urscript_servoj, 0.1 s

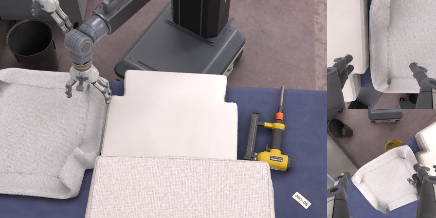R joints -8 107 223 0 -107 -82, 659 -81 295, 0 0 -100, 0 100 0, 126, tips 0 -75 146, 12 74 147, -12 74 147. L joints -6 93 253 -6 -84 122, 757 118 140, 15 10 -98, 44 -90 -2, 118, tips 0 68 146, 12 -67 146, -12 -67 146. Torso joints 621. Camera 1382 891 1709, -40 -29 -87, -55 83 -3
servoj([-0.1452, 1.8713, 0.223, -0.0006, -1.8719, -1.4259]) # right
rq_move(0) # right
set_thumb([0.000, -0.075, 0.146]) # right
set_index([0.012, 0.074, 0.147]) # right
set_middle([-0.012, 0.074, 0.147]) # right
servoj([-0.1117, 1.6169, 0.253, -0.1128, -1.4747, 2.1365]) # left
rq_move(16) # left
set_thumb([0.000, 0.068, 0.146]) # left
set_index([0.012, -0.067, 0.146]) # left
set_middle([-0.012, -0.067, 0.146]) # left
set_torso([0.621])

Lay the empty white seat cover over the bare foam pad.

servoj([-0.1312, 1.5772, 0.257, -0.1359, -1.4199, 2.2072]) # left
